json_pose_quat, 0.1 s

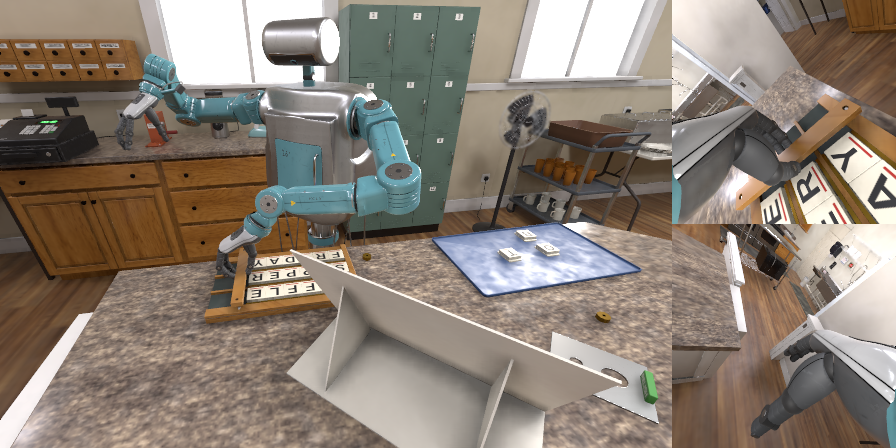R 421 -342 314, 0 0 -100, 100 0 0, 96, tips 15 -12 123, 21 106 124, 4 106 125. L 483 105 58, -1 -1 -100, -71 71 0, 21, tips 16 -29 124, 21 -64 125, 5 -65 125. Base. Camera 864 675 542, -72 -51 -48, -57 82 -1
{"right": {"position": [0.421, -0.342, 0.314], "rotation": [0.001, 0.707, 0.707, 0.001], "gripper": 0.096, "thumb": [0.015, -0.012, 0.123], "index": [0.021, 0.106, 0.124], "middle": [0.004, 0.106, 0.125]}, "left": {"position": [0.483, 0.105, 0.058], "rotation": [0.005, 0.382, -0.924, 0.001], "gripper": 0.021, "thumb": [0.016, -0.029, 0.124], "index": [0.021, -0.064, 0.125], "middle": [0.005, -0.065, 0.125]}, "base": [0.000, 0.000, 0.000]}

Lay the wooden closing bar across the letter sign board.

{"left": {"position": [0.483, 0.105, 0.052], "gripper": 0.006, "thumb": [0.018, -0.045, 0.119], "index": [0.021, -0.054, 0.122], "middle": [0.004, -0.060, 0.123]}}
